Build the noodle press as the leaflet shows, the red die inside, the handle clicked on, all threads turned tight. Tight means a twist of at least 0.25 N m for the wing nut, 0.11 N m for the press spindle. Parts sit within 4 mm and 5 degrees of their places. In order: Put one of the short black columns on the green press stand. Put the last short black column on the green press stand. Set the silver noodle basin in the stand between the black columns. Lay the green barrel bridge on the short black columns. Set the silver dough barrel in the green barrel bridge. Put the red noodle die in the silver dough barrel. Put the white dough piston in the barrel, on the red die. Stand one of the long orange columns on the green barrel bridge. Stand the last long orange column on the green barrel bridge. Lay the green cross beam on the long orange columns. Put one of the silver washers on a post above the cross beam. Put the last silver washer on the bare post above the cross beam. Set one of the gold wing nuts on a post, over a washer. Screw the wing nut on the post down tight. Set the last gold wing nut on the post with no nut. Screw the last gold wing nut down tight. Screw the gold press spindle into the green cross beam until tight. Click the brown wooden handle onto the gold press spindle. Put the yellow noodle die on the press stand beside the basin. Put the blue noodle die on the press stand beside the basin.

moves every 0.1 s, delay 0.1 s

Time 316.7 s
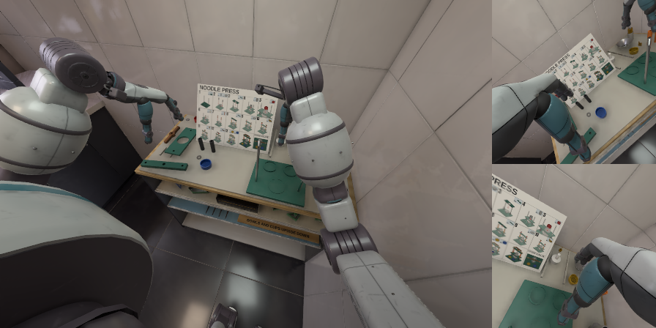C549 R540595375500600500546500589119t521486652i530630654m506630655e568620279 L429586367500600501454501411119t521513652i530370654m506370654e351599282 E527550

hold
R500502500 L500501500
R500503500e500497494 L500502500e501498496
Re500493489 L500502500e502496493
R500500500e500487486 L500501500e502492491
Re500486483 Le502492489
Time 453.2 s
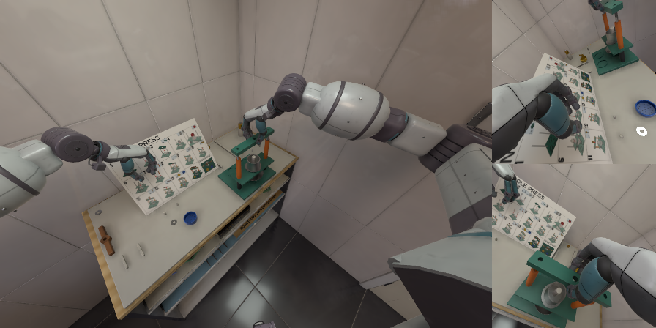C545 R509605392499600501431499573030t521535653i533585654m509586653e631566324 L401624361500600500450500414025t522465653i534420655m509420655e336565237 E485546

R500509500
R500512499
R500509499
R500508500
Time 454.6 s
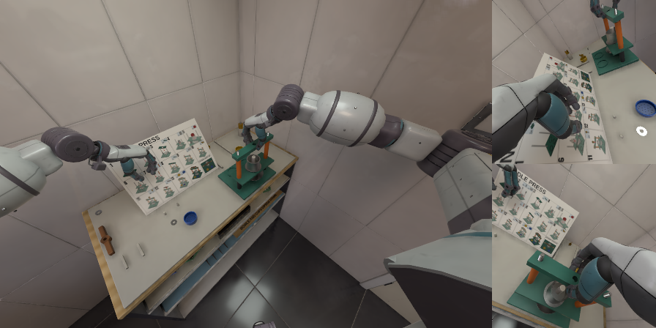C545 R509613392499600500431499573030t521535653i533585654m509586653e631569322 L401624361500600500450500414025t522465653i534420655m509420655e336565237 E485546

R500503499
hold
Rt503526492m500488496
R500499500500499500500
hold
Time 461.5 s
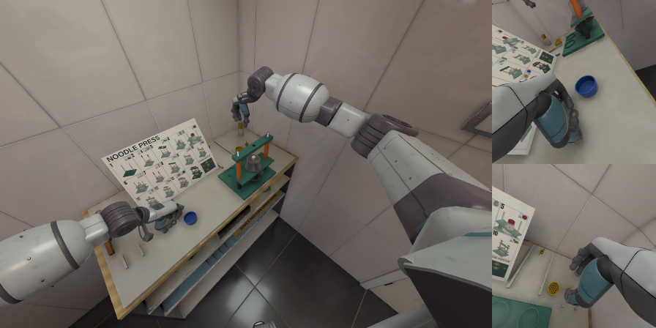C545 R495612440500600500445500584049t521523653i534592654m510592655e596570344 L422674333500600501455501411009t524463633i526422634m509446592e339584225 E485546

hold
Lt500502500i500500501
Lt500500499i500502499m500500499
L500502498t500498499i500503499m500501496
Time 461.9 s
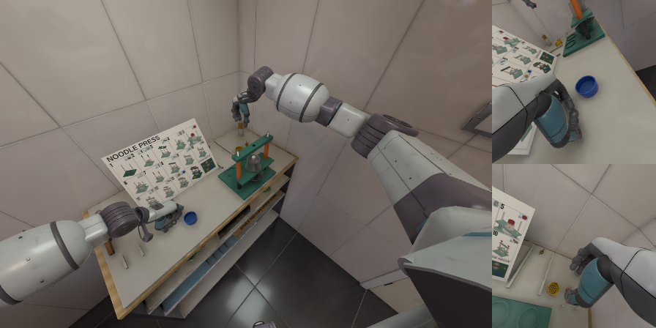C545 R495612440500600500445500584049t521523653i534592654m510592655e596570344 L422674334501600501455501411008t524463633i527423635m509446592e339584226 E485546

L500498499t500497499i500504499
L499494499m500500496
L499490500m500500496
L500489500t500496499m500500496
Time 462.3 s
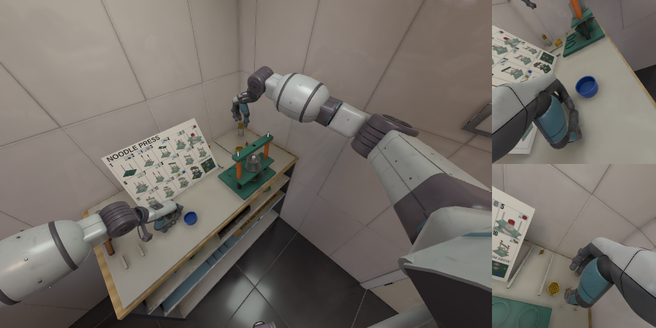C545 R495612440500600500445500584049t521523653i534592654m510592655e596569344 L422672333500600500455500411007t524463633i526424635m509446587e339583225 E485546

L501489500m500500496
L500491500m500500497
hold
L500498500m500499498
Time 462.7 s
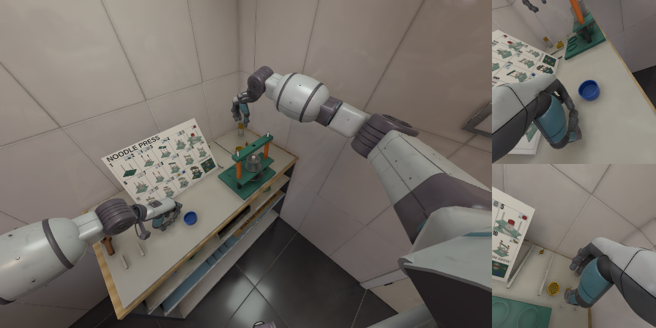C545 R495612440500600500445500584049t521523653i534592654m510592655e596569344 L421669333500600501455501411007t524462634i526424635m509446583e338582225 E485546

hold
hold
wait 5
R508494505 L505492504500503500500
R517487510 L511482508500507500500e499492514
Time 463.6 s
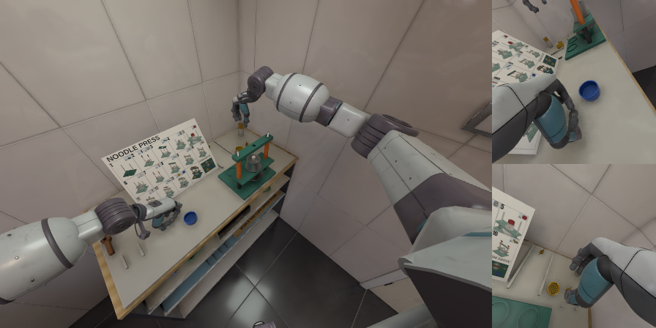C545 R495612440500600500445500584049t521523653i534592654m510592655e596569344 L422668333500600500455500411008t524462634i526424635m509445581e339581225 E485546

R529477517 L519469513500512500500
R535474521e511483499 L526463516499515500500
R540469524 L532460519499518500500
R541467525 L534459520499519500500
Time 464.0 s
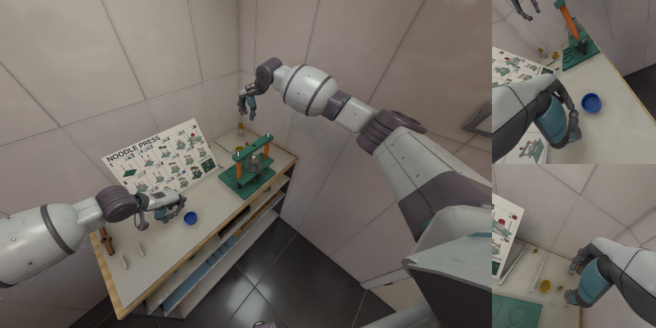C545 R507602447500600500445500584049t521523653i534592654m510592655e600563344 L430656338500600500440500420008t524462634i526424635m509445581e339577236 E485546

R539470523 L535461520499519499500
R536471522 L536461520499518499500
R529476517 L537462521500518499500
R521483512 L537462521500519500500e517492546
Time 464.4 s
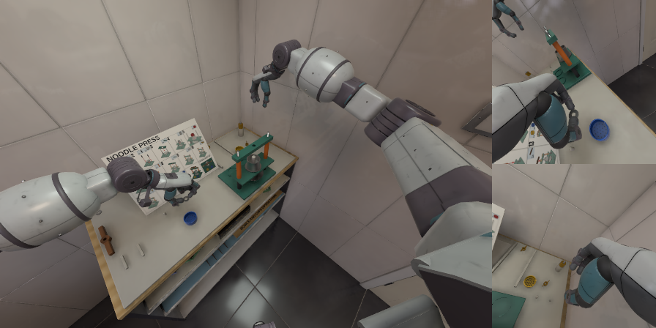C545 R522590456500600500445500584049t521523653i534592654m510592655e602557344 L445639346500600500421500439007t524462634i526424635m509445581e344575253 E485546

R511493506 L537463520500519500500e519490547
R504497503 L537462521499519500500
L538463520499518500500
L538463521499518500500
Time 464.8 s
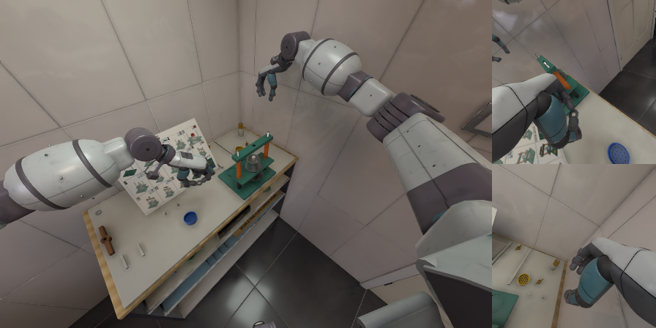C545 R526587459500600500445500584049t521523653i534592654m510592655e601556345 L460624354500600500407500462007t524462634i526424635m509445581e353572272 E485546

L538464522500519500500
L539465523500519499500e535488547
L539469524500519500500e538487547
L538473526500519500500e542488546
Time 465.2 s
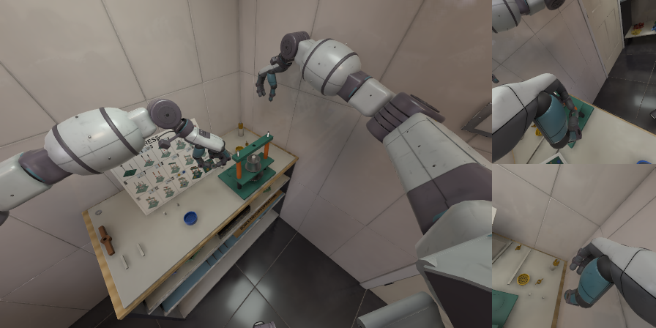C545 R526587459500600500445500584049t521523653i534592654m510592655e601556345 L475610363500600500401500488007t524462634i526424635m509445581e367567292 E485546

L536481527500519500500e545492543
L533486528500517501500e545492538
L525493523500513501500e538494529
L517498517500509501500e528497520
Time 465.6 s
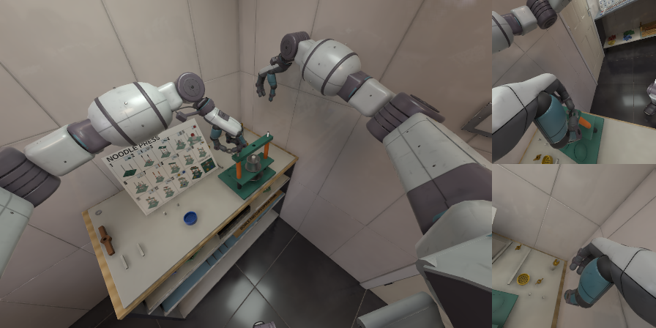C545 R526587459500600500445500584049t521523653i534592654m510592655e601556344 L490602373500600500401500514007t524462634i526424635m509445581e385564307 E485546

L508501509e514499510
hold
L499500500501500500500
L499500499
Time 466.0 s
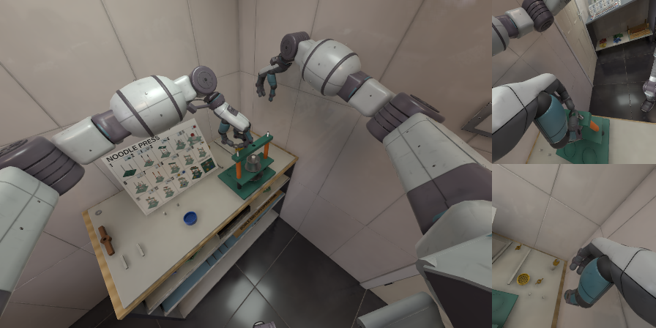C545 R526587459500600500445500584049t521523653i534592654m510592655e601556344 L493602376499600500402499520007t524462634i526424635m509445581e388564309 E485546

hold
hold
hold
hold
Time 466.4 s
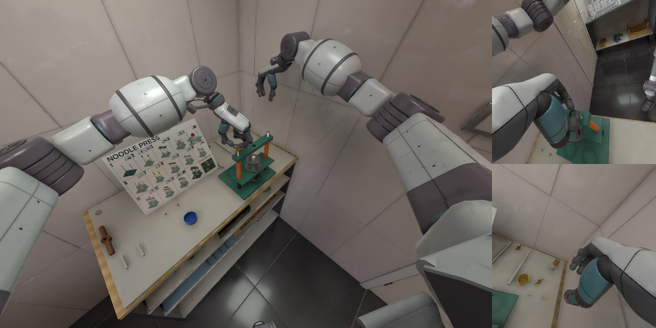C545 R526587459500600500445500584049t521523653i534592654m510592655e601556345 L493602376499600500402499520007t524462634i526424635m509445581e388564309 E485546

L503505499498500499500
L505510498497500498500
L505513498
L503510499
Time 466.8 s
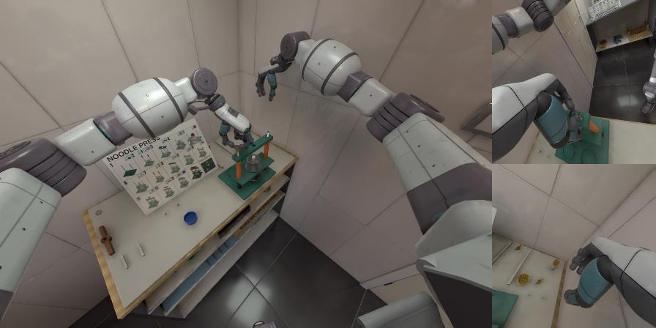C545 R526587459500600500445500584049t521523653i534592654m510592655e601556345 L494605376501600498402501520007t524462634i526424635m509445581e389566310 E485546

L501508500
L500508499
hold
L500502500
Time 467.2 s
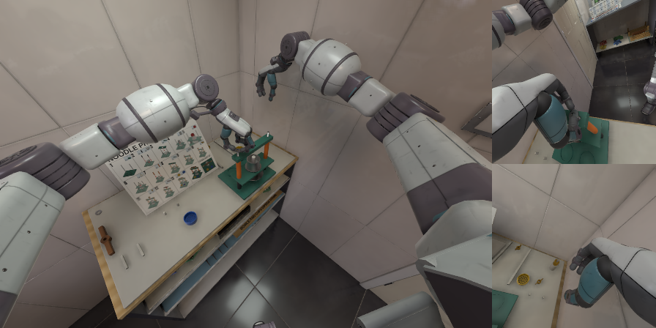C545 R526587459500600500445500584049t521523653i534592654m510592655e601556345 L495608376501600498402501520007t524462634i526424635m509445581e389568309 E485546

hold
hold
L500507500
L500512500
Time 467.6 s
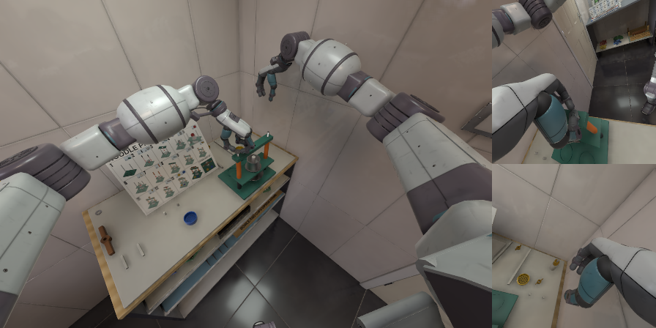C545 R526587459500600500445500584049t521523653i534592654m510592655e601556345 L495609376501600498402501520007t524462634i526424635m509445581e389568309 E485546

L499514500
L499510500
hold
hold
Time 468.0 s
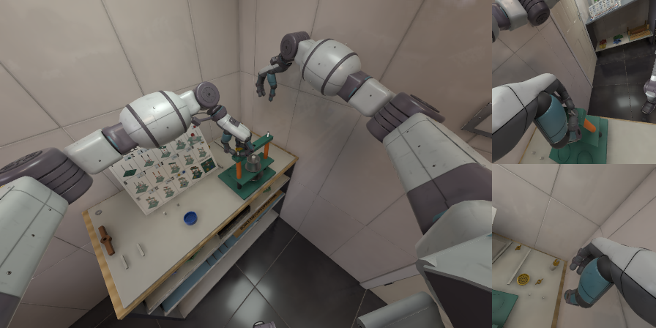C545 R526587459500600500445500584049t521523653i534592654m510592655e601556344 L495614376501600498402501520007t524462634i526424635m509445581e390571308 E485546

L500500500
hold
Lt501497499i500503499
L500501500t500499500i500501500
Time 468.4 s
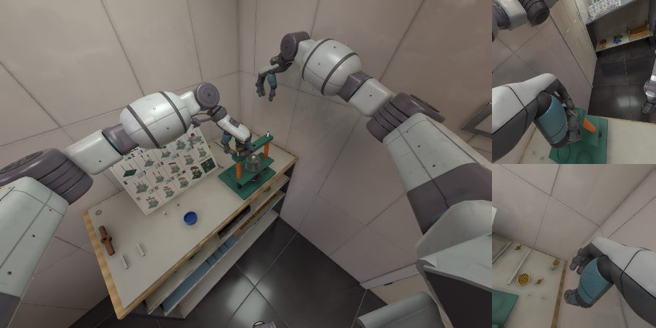C545 R526587459500600500445500584049t521523653i534592654m510592655e601556345 L495614376501600498402501520007t524462634i526424635m509445581e390571308 E485546

Lt500501500i500499500
hold
L500499500t500502500i500498500
Lt500503500i499495500m500500504
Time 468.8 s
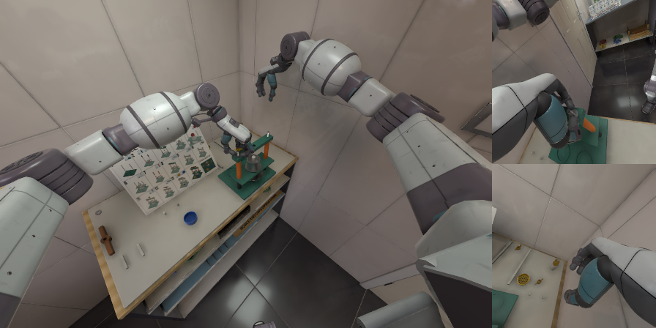C545 R526587459500600500445500584049t521523653i534592654m510592655e601556345 L495614376501600498402501520009t524463634i526423635m509445581e390571308 E485546

L500497500t500506500i499492500m500500507
L500489500t500508501i499492500m500500508e500491503
L501480500t500505500m500500507e500486504
L500473500
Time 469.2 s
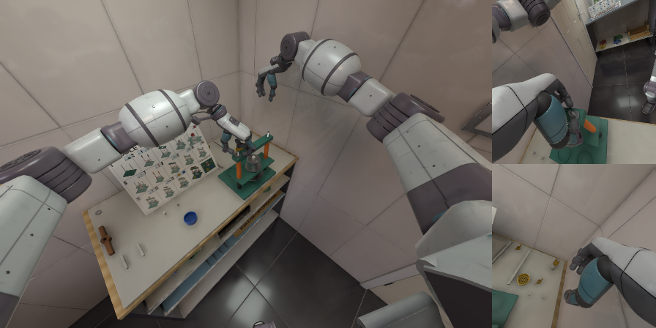C545 R526587459500600500445500584049t521523653i534592654m510592655e602556344 L495609376501600498402501520021t524471634i525414635m509446590e389568309 E485546

L499473499
L491480496499499500500m500500501
L481489493500497500500m500500501
L465499488501495500500e468500478
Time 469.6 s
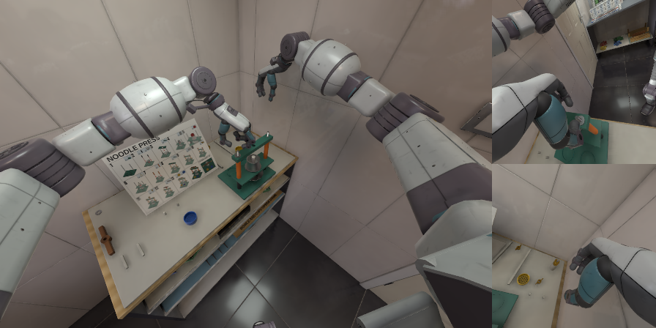C545 R526587459500600500445500584049t521523653i534592654m510592655e601556344 L491601374501600498402501518021t524471634i525413635m509446592e386565308 E485546

L454504483501494499500e459502469
L447508480501493499500e455504462
L445511479500493499500e456506459
L446514480500492500500e459506457
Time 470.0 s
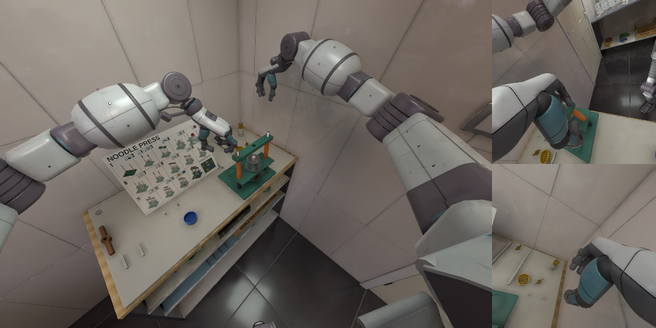C545 R526587459500600500445500584049t521523653i534592654m510592655e602556345 L471604367502600500400502509021t524471634i525413635m509446593e369566294 E485546

L447514482501492500500e462505456
L447515483501492500500e464504454
L446516482501492500500e467503454
L446518482501492500500e470503453
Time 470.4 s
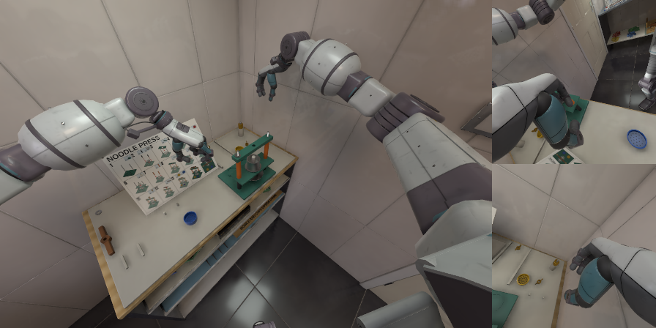C545 R526587459500600500445500584049t521523653i534592654m510592655e601556344 L449610360502600502400502497021t524471634i525413635m509446593e353568275 E485546

L446517483501492500500e473501453
L446518483500492500500e476500454
L447518483501491500500e478499454
L447518483501491500500e480497454
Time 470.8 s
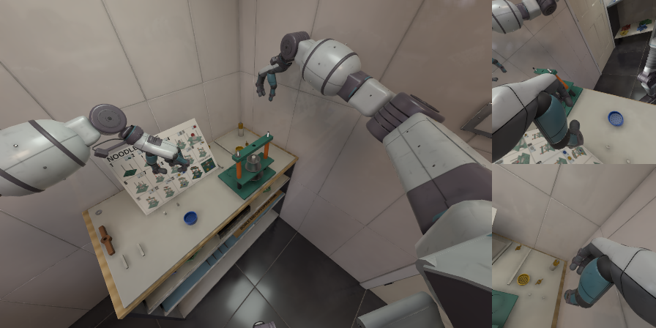C545 R526587459500600500445500584049t521523653i534592654m510592655e602556345 L427618354502600503401502485021t524471634i525413635m509446593e343568256 E485546

L446517483501492500500e483495455
L447518482501492500500e485495457
L447518482501492500500e487494458
L447519482501491501500
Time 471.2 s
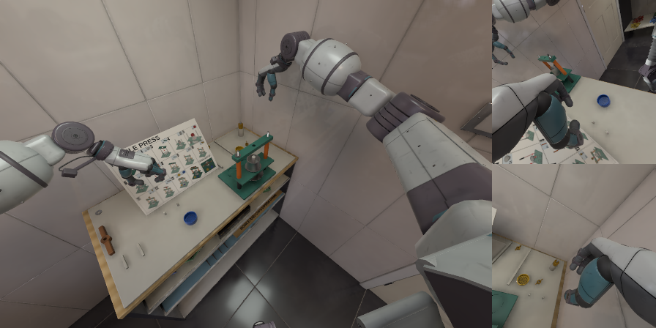C545 R526587459500600500445500584049t521523653i534592654m510592655e602557345 L406625347502600505404503474021t524471634i525413635m509446593e336566238 E485546

L446516484501491501500
L446518484501491501500
L446519484501491500500
L446520487502491501500
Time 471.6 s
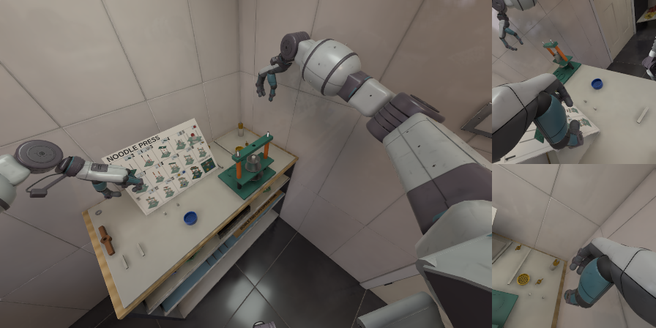C545 R526587459500600500445500584049t521523653i534592654m510592655e601556345 L383632341501600507408503462021t524471634i525413635m509446593e333564222 E485546

L446520490502490501500e497492476
L447522493501490502500e498494483
L447523496501489502500e499497488
L448526500501489502500e500502494
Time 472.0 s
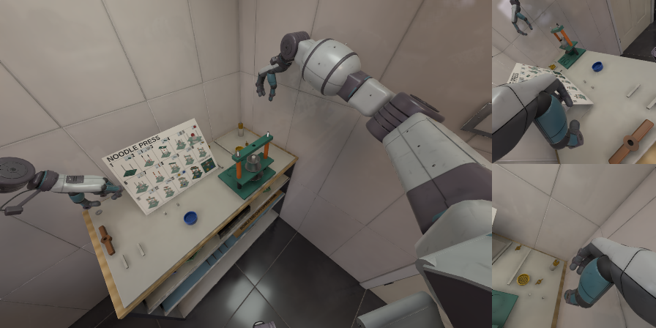C545 R526587459500600500445500584049t521523653i534592654m510592655e601556345 L361641339498600509414503449021t524471634i525413635m509446593e332562215 E485546

L449526504501488502500
L450527509501488502500
L451528512501488503500
L454528515501488503500
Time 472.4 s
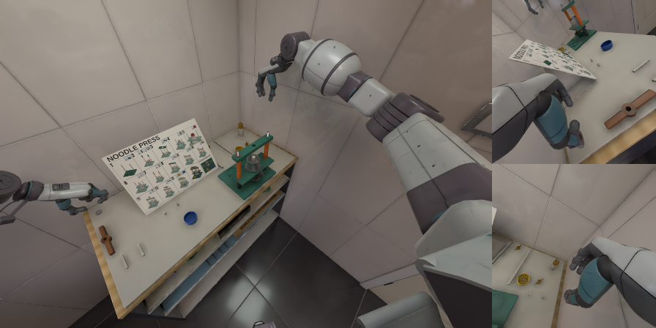C545 R526587459500600500445500584049t521523653i534592654m510592655e601556345 L341652342495599509424502435021t524471634i525413635m509446593e333565217 E485546

L458526516500489503500
L468520515500491502500
L478514511500494502500
L489507506
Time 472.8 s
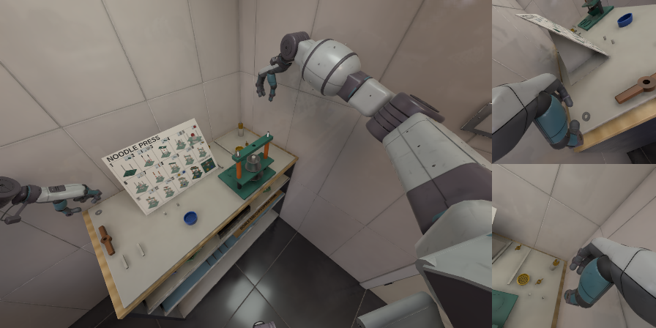C545 R526587459500600500445500584049t521523653i534592654m510592655e602556344 L327661347492599508433501426021t524471634i525413635m509446593e335571223 E485546

Le500498503
hold
hold
L506506500
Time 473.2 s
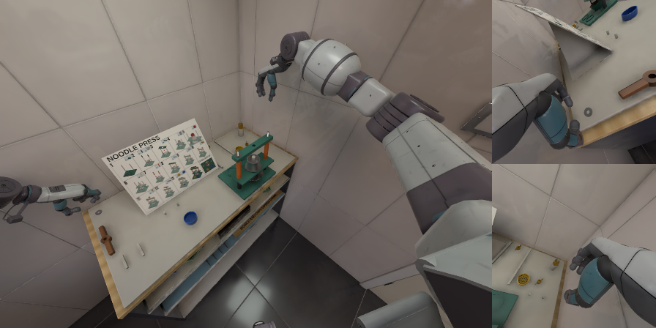C545 R526587459500600500445500584049t521523653i534592654m510592655e601556345 L326662348491599508433500426021t524471634i525413635m509446593e335570224 E485546

L510513500
L512519499
L510520499501499501500
L507519499
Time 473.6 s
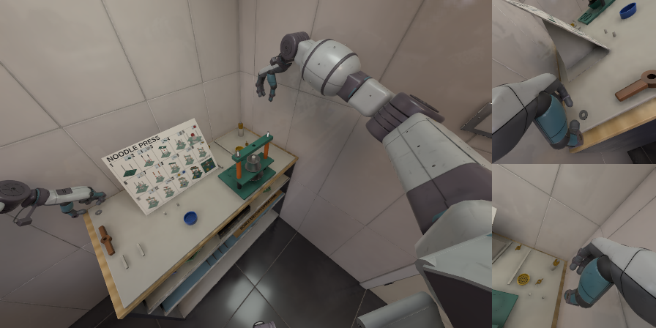C545 R526587459500600500445500584049t521523653i534592654m510592655e601556345 L330668347491599508434500425021t524471634i525413635m509446593e336573224 E485546

L503516500
L500514501
L500513501
L500508501
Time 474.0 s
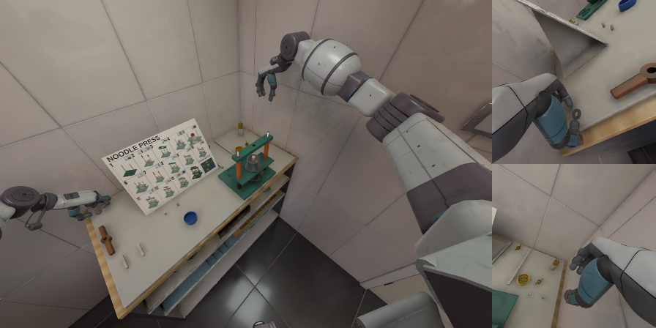C545 R526587459500600500445500584049t521523653i534592654m510592655e601556345 L330674348491599508434500425021t524471634i525414635m509446593e337576225 E485546

L500503500
hold
Li499498501
Lt500498500i500501501
Lt500495500i500504501
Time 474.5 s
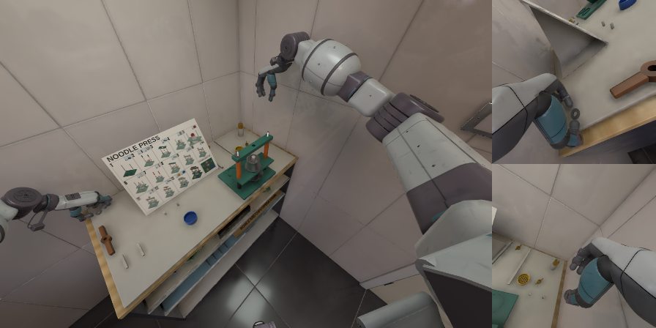C545 R526587459500600500445500584049t521523653i534592654m510592655e601556345 L330675348491599509434501425020t524471634i525414634m509446593e337576225 E485546

hold
Lt500496500i500504501
Li500505500
hold
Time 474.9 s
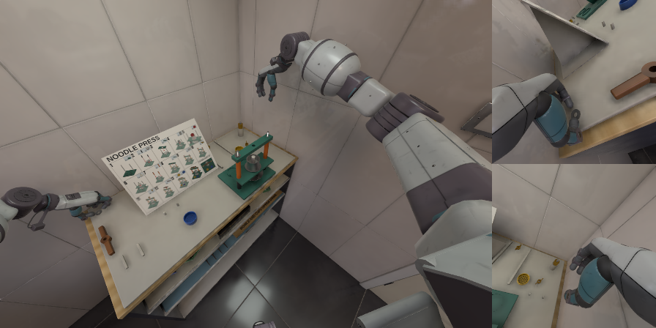C545 R526587459500600500445500584049t521523653i534592654m510592655e601556345 L331675348491599509434501425013t524465634i526418635m509446593e336576225 E485546

Lt500498499i500505500
Lt500498499i500505500
Lt500497500
Li500504501
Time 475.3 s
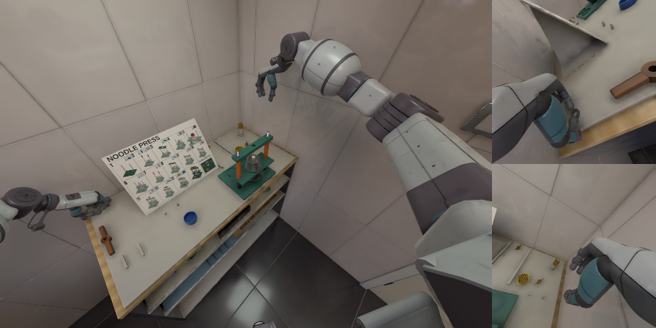C545 R526587459500600500445500584049t521523653i534592654m510592655e601556345 L331675348491599509434501425008t524463633i526423635m509446593e337576225 E485546

Lt500497500i500504501
Lt500497500i500504501
Lt500500499i500501500
Lt500498498i500502498m500500496
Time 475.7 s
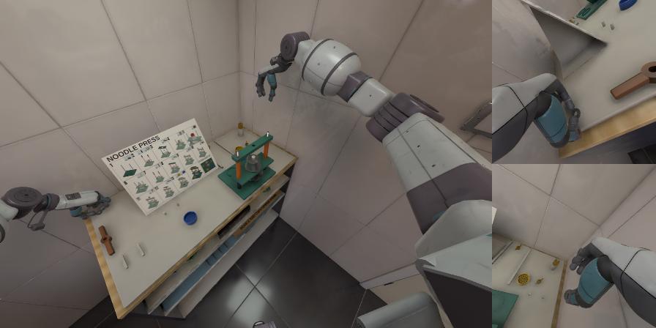C545 R526587459500600500445500584049t521523653i534592654m510592655e601556345 L331674348491599509434501425006t524462634i526424636m509446593e336576225 E485546

L498502498
L498498499t501496499i501504499m500500496
L499493499m500500496
L500489500m500500496
